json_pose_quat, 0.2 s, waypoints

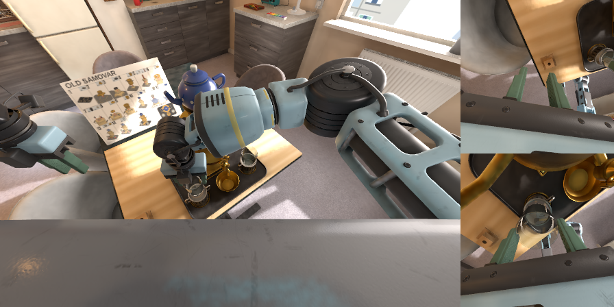R 360 121 925, 1 1 -100, 10 -100 -1, 65. L 334 384 1051, 0 0 -100, 1 -100 0, 34. Base. Head 0 54. Camera 146 0 1377, 58 0 -81, 0 -100 0
{"right": {"position": [0.360, 0.121, 0.925], "rotation": [0.003, -0.999, -0.049, -0.006], "gripper": 0.065}, "left": {"position": [0.334, 0.384, 1.051], "rotation": [0.002, 1.000, 0.007, 0.000], "gripper": 0.034}, "base": [0.000, 0.000, 0.000], "head": [-0.001, 0.950]}

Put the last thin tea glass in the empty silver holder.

{"right": {"position": [0.359, 0.120, 0.905], "rotation": [0.004, -0.999, -0.050, -0.006], "gripper": 0.063}, "left": {"rotation": [0.004, 1.000, 0.011, 0.007]}}
